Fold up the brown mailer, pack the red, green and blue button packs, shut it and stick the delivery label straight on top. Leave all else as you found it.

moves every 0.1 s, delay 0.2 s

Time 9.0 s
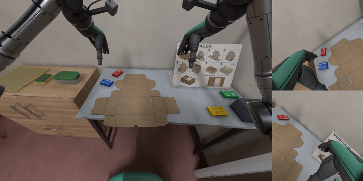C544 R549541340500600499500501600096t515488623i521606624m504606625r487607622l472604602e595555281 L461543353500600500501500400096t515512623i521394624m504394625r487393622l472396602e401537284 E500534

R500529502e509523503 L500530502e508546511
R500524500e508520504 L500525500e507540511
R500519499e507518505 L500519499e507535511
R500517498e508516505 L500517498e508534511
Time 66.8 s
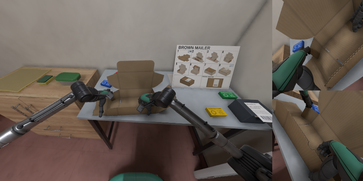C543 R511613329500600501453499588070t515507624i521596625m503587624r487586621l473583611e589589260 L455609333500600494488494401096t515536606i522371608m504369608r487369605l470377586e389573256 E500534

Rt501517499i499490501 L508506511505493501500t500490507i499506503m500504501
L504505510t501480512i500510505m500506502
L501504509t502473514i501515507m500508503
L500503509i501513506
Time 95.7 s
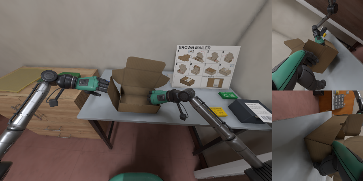C543 R526612345494574567401505485004t514537623i517556623m504555623r488552620l472556608e596589250 L457587337538585536408536511056t515489624i521417625m505418625r488416622l472415609e396583251 E500534

Lm500497500
L501502501m500496500
R497512501497501496500 L504502502
R496512501497501493500 L517504505502500502500m500496500
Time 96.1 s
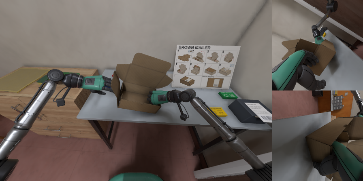C543 R526612345491573568401504484004t515537623i517557624m504555623r488552620l473556608e596589249 L461586338537585538407535512056t515489624i521417625m504419625r488416622l472414609e397584253 E500534

R494512501498501489500 L530508508505501505500m500496500
R494512501498502487500 L535516508508500507500
R494512500498502487500 L533523506509498508500t500499500i500496500m501494501r500502500l500502500
R491513500497502487500 L531532504508497509500i501489501m501484503
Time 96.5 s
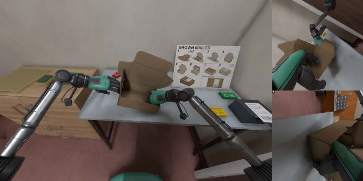C543 R526612345497573568402511483004t516537623i516558624m504554622r488552620l473556608e596589251 L468587340534583543406531515048t515489624i521426625m504426624r488416622l472414609e400585255 E500534

R501503503499500501500 L502502504499500500500t500495500i501486502m501481504r500501500l500505500 B500500500
L501497502496502499500i502479503m501475505r500497500
Li502483501m502477503
Li501491500m502484502
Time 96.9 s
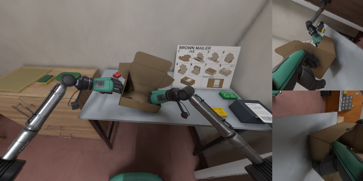C543 R528611345497572569403513482003t518536623i517556624m504552621r488552620l473556608e597587252 L469588342533580549406531514047t515487624i521425625m504425625r488422622l472418609e401586254 E500534

Li501490500
hold
Rt502532485i503484493 Lt500501501i501491501m502485501r500499500l500499500
R499501498496502501500t500515495i502493498m500499500 L501504499t500505500i501486500m502481500r500495500l500495500
R503499496492504503500t500499500i499500500m500501500 L493503501i501485500m502480499
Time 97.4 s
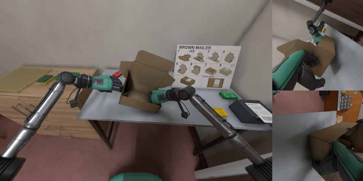C543 R528611346499572569403515483003t518536623i517556624m504552621r488552620l473556608e597587252 L469588343531580550405528514047t515484624i521422625m504422626r488421622l472420609e400585254 E500534

R504497496489505505500i499501500r500501500l500501500 L491502502498501501500i500487499m501483499r500497500
R502496498488506506500t500499500i499502500m500502500r500502500l500502500 L494501502
R500496499488506506500t500499499m500503500r500503500l500503500 L497500501499500501500i499500500m500499500
R499496499489505506500t499497499i499504499m500505500r500505500l500505500 L499501500499500501500i499508500m499503499
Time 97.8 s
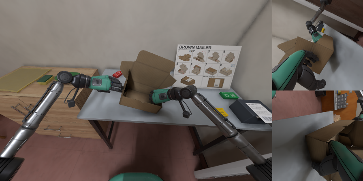C543 R529611344497578562401508485007t518533624i517557624m504552621r488552620l473556608e597587251 L466588343532581549405528514067t515489624i522409625m506404626r487417622l472415609e400584254 E500534

R498497499489504507500t498490500i500511501m500513503r500510501l500511501 L499501500499501501500i499510500m499506499
R498498500489504507500t497484500i500517501m500513503r500514502l498517501 L500500500499501500500m499508500
R499499500489505507500t496481500i502516501m500517503r499518502l500516501 L500500500499501500500m499508500
R499499499489505507500t497485499i502509500m500512501r499515501l500512500 Lm499507500
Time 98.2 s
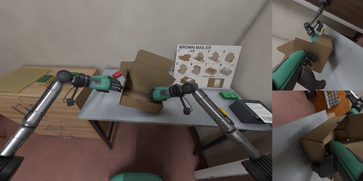C543 R529610343493587549400496492017t518528624i517562624m504558622r488558620l472562609e595587254 L466589343531582548405527515064t515489624i521414625m505407625r487417622l472415609e399584255 E500534

R499499500489505507500t498493500i502504500m500509501 L500500500499500500500m500505500
R499500500489504507500t500502501i503501501 L500500500498500500500m500503500
R499501500489504507500t501506501 L500500501498501500500
R499501501489505507500 Lm500501500
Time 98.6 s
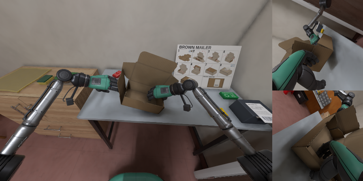C543 R528609342487593535401486501052t514509623i519577625m504575625r487577622l472579609e593587256 L465588343532583546405528515058t515489624i521417625m504416625r487417622l472415609e400584256 E500534

R498501501492503505500t501504500m500501500r500501500l500501500
R498500500t501504500 L501500500499501500500
R498500500
L500500500m500500501
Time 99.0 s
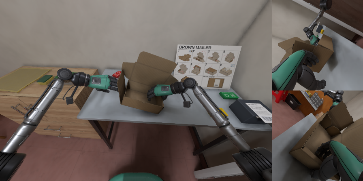C543 R527610342480595522403477509049t515514624i521578626m504577625r487578622l472580609e591588258 L465589343532584544405528516056t515489624i521417625m504418625r487417622l472415609e400583256 E500534

Rt500504500 Lm500499501
hold
hold
Lm500498500
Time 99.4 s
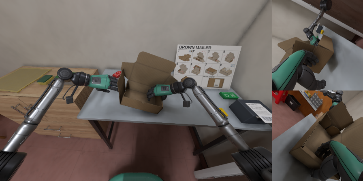C543 R527610342479596521403477509048t515515624i521578626m504578625r487579622l472580609e591588258 L466589343533584543406528516056t515489624i521417625m504419626r487417622l472415609e400583257 E500534

hold
L500500498
hold
hold
hold
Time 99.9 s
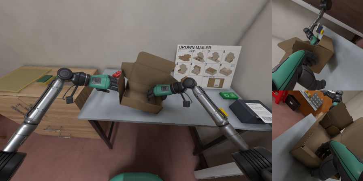C543 R527610342479596521403477509047t515516625i521578626m504578625r487579622l472580609e591588258 L465589343533584543405528516057t515489624i521417625m504418626r487417622l472415609e400583257 E500534

R501502497500503497500 L497498501499501500500m500498499
R502504495500505494500 L493497503498503500500
R501504496499503491500 L491496504497504500500
R499503498499501490500t500499500 L493496504496504500500
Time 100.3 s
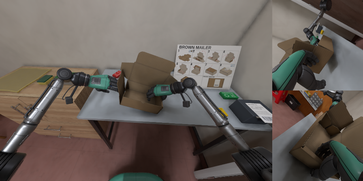C543 R527610342481596522403479510046t515517625i521578626m504578625r487579622l472580609e591588258 L465588343533584543406529517057t515489624i521417625m504417626r487417622l472415609e400583257 E500534

R497503499499500490500t500498500 L494495505497504500500
R497503500499500490500i500499499 L494495505497504500500
R497503500499500490500 L494496505497504500500
R498502500499500491500i500499499 L495496504497504500500
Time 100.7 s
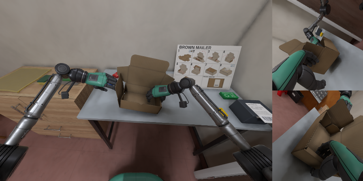C543 R527611341494598521401491514046t515517624i521578626m504578625r487579622l472580609e592586260 L462587344536586537407530521057t515489624i521417625m504416625r487417622l472415609e401581261 E500534

R499501500499500494500 L497497502498502500500
R500501500 Lm500500501
Ri501499501 L500499500
hold
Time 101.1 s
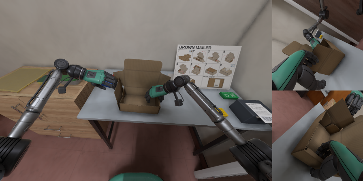C543 R527611341506598520401503514047t515516624i521578625m504578625r487579622l472580609e591585263 L460585346538587532408531524057t515489624i521417625m504417625r487417622l472415609e402579265 E500534

hold
hold
R500501500
R500503500 Lm499498500
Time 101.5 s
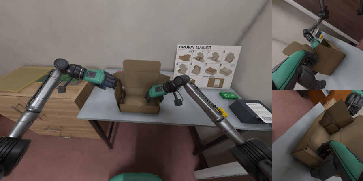C543 R527612341507598520401504514047t515516624i521577625m504578625r487579622l472580609e591585263 L460585346538587532408531524057t515489624i521417625m504418626r487417622l472415609e402578265 E500534

R500506500
R500508500i500501500
R501510500
hold
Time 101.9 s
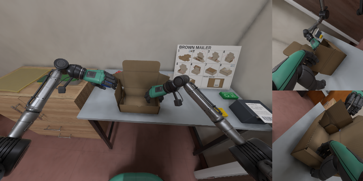C543 R526612341506598520401503514046t515516624i521576625m504578625r487579622l472580609e590585263 L460585346537587532408531524057t515489624i521417625m504417626r487417622l472415609e402578265 E500534

Ri501503501
Ri501504502 Lm501499499
hold
Ri501505502 L502500500m501499500
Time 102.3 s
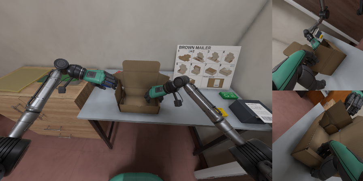C543 R526612341505598521401502514046t515516624i521575625m504578625r487579622l472580609e590585263 L460585346538587532408531524057t515489624i521417625m503417625r487417622l472415609e402579265 E500534

R502511500 L513499497500499500500
R502513500i501506501 L524499494501498499500
Ri501507501 L527501495502498499500
L525504499502499500500
Ri502507501 L522508503503500500500
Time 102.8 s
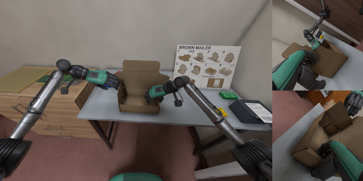C543 R526612341504598521401502514045t515516624i521575626m504578625r487579622l472580609e591585263 L465585344538587533408531523057t515489624i521417625m504417625r487417622l472415609e403580265 E500534

R501513501i502508501 L521512504505501500500
L523518504507500502500m500501500
Ri502509500 L525523504509498505500t500499500i500500501m500502500r500501500l500501500
L520525504511497506500
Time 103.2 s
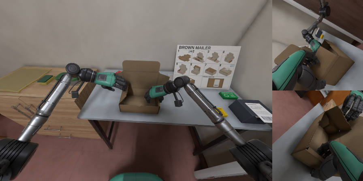C543 R526612342504598521401501514046t515516624i521575625m504578625r487579622l472580609e591585263 L474587344538585538408530524056t515489624i521419625m504416625r487417622l472415609e406583265 E500534

Ri502510501 L512523504511496506500t500497500i501501500m500502500r500503500l500502500
R501513500 L505520504510495507500t500497500i501502500m500501500l500502500
L501517505509496507500t501490500i500506500m500502500r500504500l500504500
L499516504508496505500t502478497i500512499m500506499r500505500l500505500
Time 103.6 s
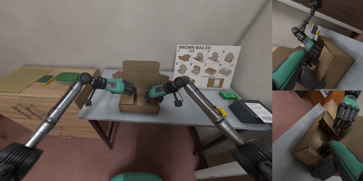C543 R526612342504598521401501514046t515516624i521576624m504578625r487579622l472580609e590585263 L482596346529581551405519524054t515488624i521419625m504418625r487418622l472416609e408587262 E500534

Ri502510501 L498515504507496505500t503466492i499518497m500509498
L499515503506496505500t503468491i500517496
L501516503504496505500t504471492i500516497m500509499r500503500l500503500
R500514500i502511502 L504517503501497504500t505480495i500510498m500505500r500507500l500507500
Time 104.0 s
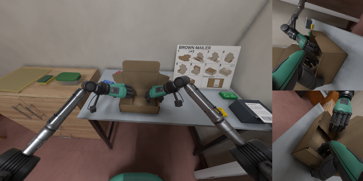C543 R526612342504598521401501514046t515516624i521576625m504578625r487579622l472580609e591585263 L481602348519576562402508520038t514479624i521426625m504424624r488423622l472421609e407588258 E500534

Ri502512502 L505516503t506483496i500506499
Ri503513502 L504514503t506486496i500500501
L503510502t506484496
Ri503514501 L502508501t506482495i500502500
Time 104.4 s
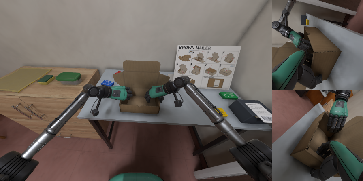C543 R527612342504598521401501514046t515516624i521575625m504578625r487579622l472580609e591585263 L480606349511574567401501515022t512472622i521438623m504431624r488429622l472427609e407589256 E500534

Ri503514501 L501507501499501501500t507479493i500506498m500501499
L501506501499501503500t508472489i500511496m500504499
Ri503515501 L500506501499500504500t508472489i500512496
L500506501498500503500t507469488i500517495m500507499r500505500l500505500
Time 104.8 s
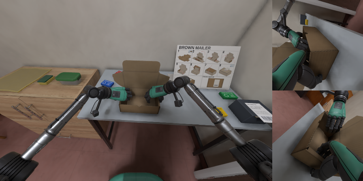C543 R526612342504598521401501514046t515516624i521576625m504578625r487579622l472580609e591585263 L479608349511573567401501515022t513471622i521435624m504432623r488431622l472429609e406589256 E500534

L500506501t507470488i499520494m500506499r500506500l500506500
Ri503515501 L499506501498501498500t507469487i499522493m500506499r500506500l500506500
L498506501498501495500
L497505502498500491500r500502500
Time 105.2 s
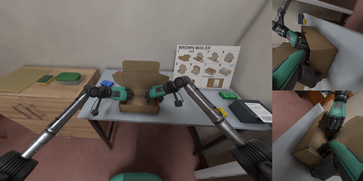C543 R526612342504598521401501514046t515516624i521577626m504578625r487579622l472580609e591585263 L478608349508574567401497515018t514468622i521433624m504437623r488434622l472432609e406589257 E500534

Ri503515500 L497504502498500489500
L497504502498500488500t509471487m500506498
L498503502498500488500t509471486i500522492m500509497r500502500l500503500
Ri503516500 L500503501498500488500
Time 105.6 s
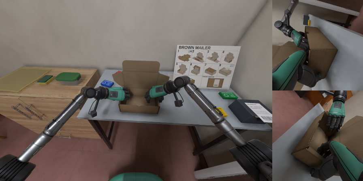C543 R526612342504598521401501514046t515516624i521577626m504578625r487579622l472580609e591585263 L477608349517573566402509515013t512465622i520435624m504437623r488438622l472435609e405590254 E500534

L501502501499501488500t510474488i500515495m501508497r500504500l501504499
L501502501499500492500i501514495r500506498
Ll500505499
Lt511472487m500507497r501507497l500505499
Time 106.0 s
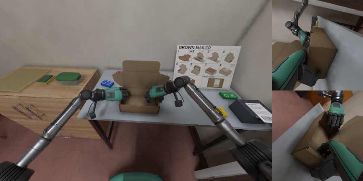C543 R527612342504598521401501514046t515516624i521577625m504578625r487579622l472580609e591585263 L477608349529570565404525516004t512461621i519443623m504441623r487438622l472435610e406592250 E500534

Ri503516501
hold
hold
L502504501499500502500t511479491i499508497m500505498r500505498
Ri502517501 L503506501499500509500t511484494i499505498m500504498r500504498
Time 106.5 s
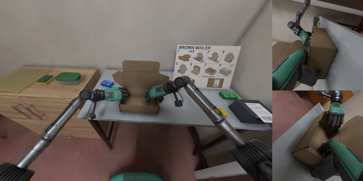C543 R527612342504598521401501514047t515516624i521577625m504578625r487579622l472580609e591585263 L477608349530570565405526515004t512462621i521444623m505441623r488439622l472435610e406592250 E500534

L504509501500501514500t511488497i500504499m500503499l499504499
L504512500500501515500t510491497i500503499m500502499r500503499
L503514501499500512500t508492498i500502500r500501500
R499515501i503517500 L502513501t504493498i500501500m499500500r500499500l501500500
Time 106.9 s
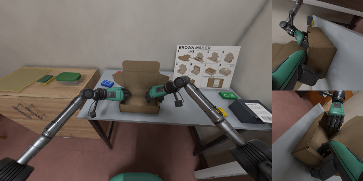C543 R527612342504598521401501514047t515516624i521577626m504578625r487579622l472580609e591585263 L477609349519572566402512516005t516463623i520443624m504442622r487441621l472439609e405590253 E500534

L502514501499500502500t502494499i500501500r501500500
Ri503517500 L501515501t501494498m500499500
L501516501t498491497i500503499m500499502r500500501
L501517502l500499500
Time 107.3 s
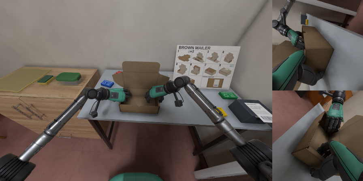C543 R527612342504598521401501514047t515516624i521578626m504578625r487579622l472580609e591585264 L477611349513574566401504515007t518464623i520443624m504442622r488441621l472439609e405589255 E500534

L500517502r499500500
Lt500491498r500501499
hold
Lt501492498
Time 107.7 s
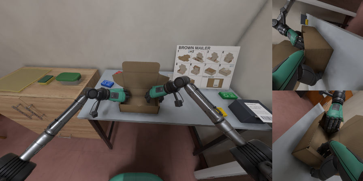C543 R527612342504598521401501514047t515516624i521578626m504578625r487579622l472580609e591585264 L477611349513575564401504515007t515464623i521444624m504441624r487442621l473438609e405589255 E500534

hold
R500507500t500499500i503518499m500501500r500501500l501501500 Lt502483494i500507498m500502499
R503494498 Lt504471486i500513494m501506497r500502500
R503478496 Lt505467483i499516493m501507497r500503499l500501500
R502464495t500499500i500496500 Lt505467483i499517493m501507497
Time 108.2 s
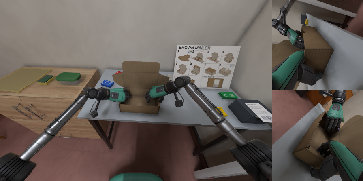C543 R527612341505598520401502514052t515516624i522587626m504578625r487579622l472581609e591585263 L477611349513576564401504515005t515463623i521444624m504442624r488442621l473438609e405589255 E500534

R502459492t500503500i498494500m500496500r500496500l500496500
R503459490i498487500
R506467492t500504500i498487500m500495500r500495500l500496500 Li498517492
R509481497t500504500i499487500m500495500r500495500l500496500
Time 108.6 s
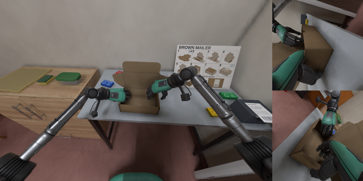C543 R529597337507598521401504514052t515517624i522589625m504577625r487578622l473579609e593582265 L477611349513576564401504515003t515462623i522444625m505443624r488443621l473439609e405589255 E500534

R511491500499502501500i499489500l500496500
R512494501498505502500t500503500i500495500
R512495501497509504500i500496500
R512495501497514506500t500506499m500498500
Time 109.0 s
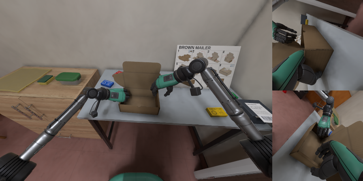C543 R532588335506598520401503516037t515521624i521574625m504571625r487572622l473574609e596579266 L477611349513576564401504515003t514462623i519444624m505443624r487442621l473439609e405589255 E500534

R512495501497517507500t500501500m500499500 L500515502
R512494501497518507500m500501500
R512494501496518508500m500501500
R512495501496517508500
